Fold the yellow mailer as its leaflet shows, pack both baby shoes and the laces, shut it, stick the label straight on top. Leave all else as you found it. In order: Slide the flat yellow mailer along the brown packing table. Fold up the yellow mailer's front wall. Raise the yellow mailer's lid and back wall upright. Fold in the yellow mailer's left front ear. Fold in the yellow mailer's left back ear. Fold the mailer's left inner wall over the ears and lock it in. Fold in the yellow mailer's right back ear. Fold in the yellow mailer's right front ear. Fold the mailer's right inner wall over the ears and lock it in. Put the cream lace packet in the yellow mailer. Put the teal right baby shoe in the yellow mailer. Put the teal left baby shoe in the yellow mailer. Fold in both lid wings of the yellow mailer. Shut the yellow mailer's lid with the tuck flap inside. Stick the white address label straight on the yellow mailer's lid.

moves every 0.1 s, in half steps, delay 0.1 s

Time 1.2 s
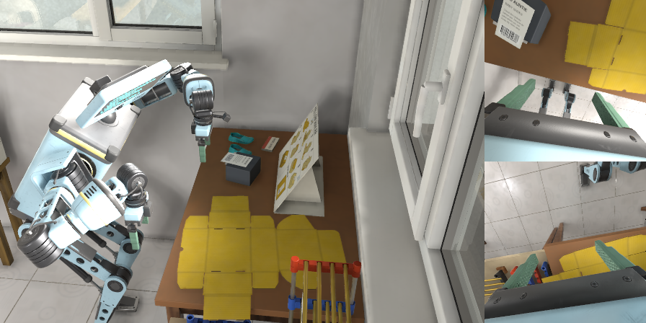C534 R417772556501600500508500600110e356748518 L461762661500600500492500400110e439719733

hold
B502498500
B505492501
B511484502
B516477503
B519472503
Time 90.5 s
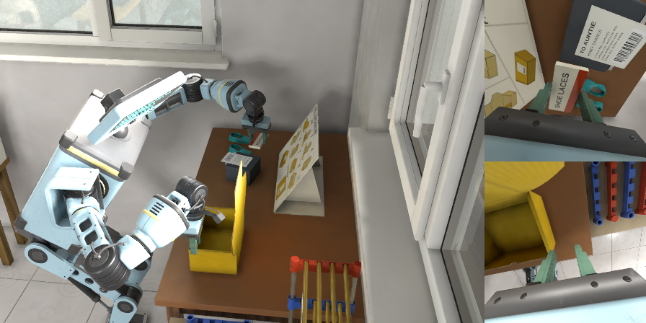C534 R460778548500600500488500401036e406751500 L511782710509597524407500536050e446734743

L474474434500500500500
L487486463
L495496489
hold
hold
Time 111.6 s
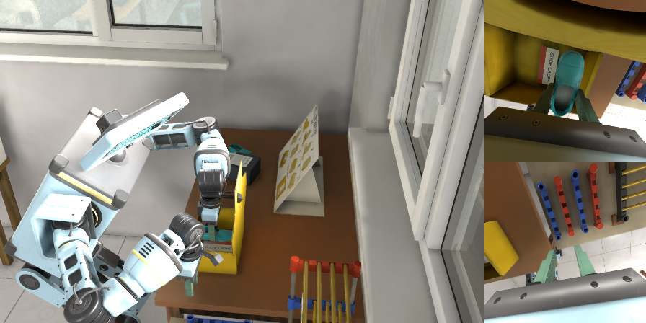C534 R460778506500600500483500401036e404751461 L472785571500600500489500401041e465735647

L497576498
L498582499e506538499
L499576502
L500560500
L500550500
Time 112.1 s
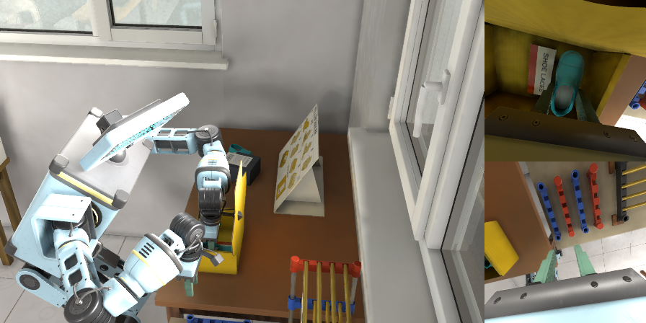C534 R460778506500600500483500401036e404751461 L472805571500600500489500401041e467745647

L500540500
L500522500
hold
hold
L500502500500500500510
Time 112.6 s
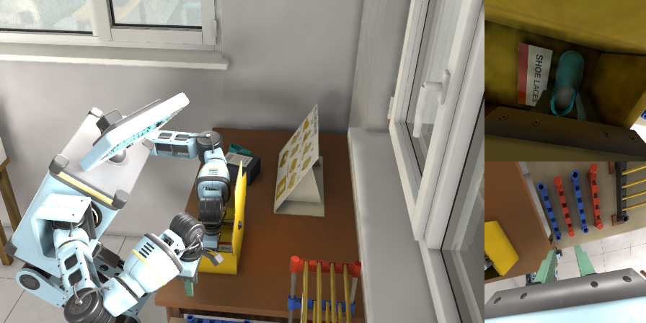C534 R460778506500600500483500401036e404751461 L472812571500600500489500401041e467749647

L500502500500500500509
hold
hold
hold
hold
L500464500
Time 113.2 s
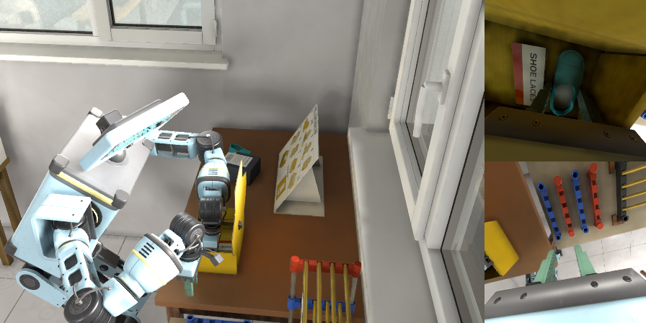C534 R460778506500600500483500401036e404751461 L472812571500600500489500401050e467749647

L500426500e497458500
L500402500e494442501
Re498498499 L499398502e492444501
L496408509e494452505
L490430520502502501500e496466519
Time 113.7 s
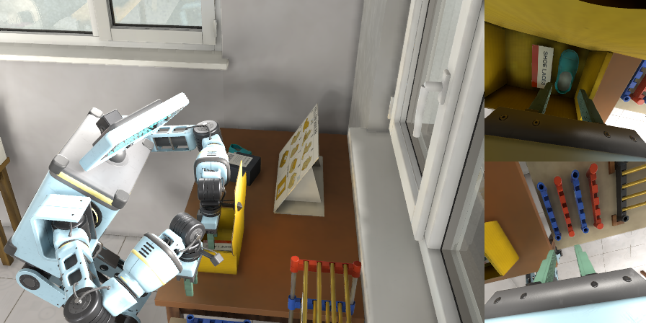C534 R460778506500600500483500401036e404750461 L471789572500600500489500401050e466736648

L481460543500504500500e501476543
L471490568500504500500e506494566
L465500586500504500500e505498585
L461508598500506503500e500502592
L466510604500506503500e493502601
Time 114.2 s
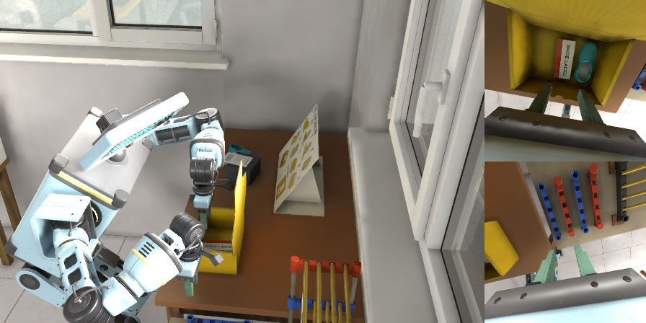C534 R460778506500600500483500401036e404750461 L463784591500600500485500401050e466733667

L480506606502506501500
L503502608500506500500
L524498606499508502500
L534498606500508503500
L538496604502506501500
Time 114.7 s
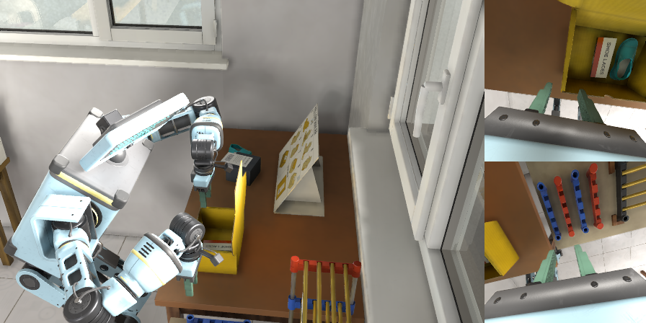C534 R460778506500600500483500401036e404750461 L466784620500600499478499402050e461736696

L540494601502506501500e456506584
L540494601502506501500
L540494601500506500500
L539496603500506500500
L541496604502506501500
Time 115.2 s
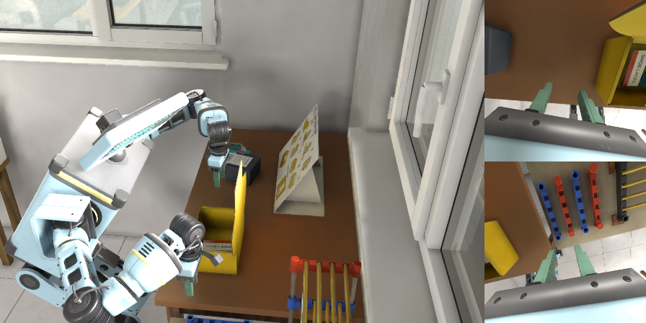C534 R460778506500600500483500401036e404750461 L477783648500600499473499404050e448740718

L541496604502506501500
L541494599501506498500e454504543
L540494601501506498500
L540494601500506500500
L540494601500506500500
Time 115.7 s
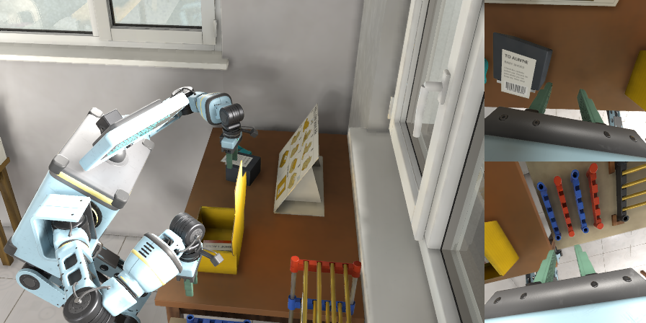C534 R460778506500600500483500401036e404750461 L489781676500600499467499405050e436743729

L539496603502506501500
L539496603502506501500
L540496601500506500500e487498508
L539496600501506498500e491496506
L530506601501506498500e491498506
